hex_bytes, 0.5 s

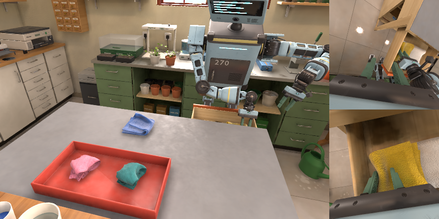R 541 757 1079, -11 91 -39, -98 -4 19, 34. L 738 592 1073, -37 93 -5, -93 -36 5, 46. Base. Camera 1476, 1 50 86, 100 -2 0

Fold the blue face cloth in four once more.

8CB82D66885E7D5805957800800800800800800956800800800
